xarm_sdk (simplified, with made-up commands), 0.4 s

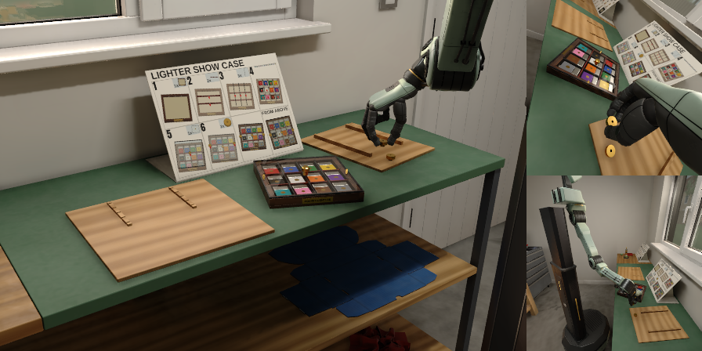R 130 -560 87, 0 0 -100, 100 0 0, 17, tips 19 36 149, 31 74 149, 8 73 150, -13 51 69. Base. Camera 339 965 629, 7 -91 -40, -100 -8 1
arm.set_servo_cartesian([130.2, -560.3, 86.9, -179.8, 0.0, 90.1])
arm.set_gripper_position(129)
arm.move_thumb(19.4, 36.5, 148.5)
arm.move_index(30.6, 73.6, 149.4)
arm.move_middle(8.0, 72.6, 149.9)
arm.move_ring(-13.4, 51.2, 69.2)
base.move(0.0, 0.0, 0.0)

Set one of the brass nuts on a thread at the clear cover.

arm.set_servo_cartesian([131.3, -559.9, 87.9, -179.7, 0.0, 90.6])
arm.set_gripper_position(6)
arm.move_thumb(20.4, 50.7, 144.5)
arm.move_index(29.8, 66.3, 147.4)
arm.move_middle(8.0, 64.7, 146.9)
arm.move_ring(-13.4, 51.2, 68.4)
base.move(0.1, 0.1, 0.0)
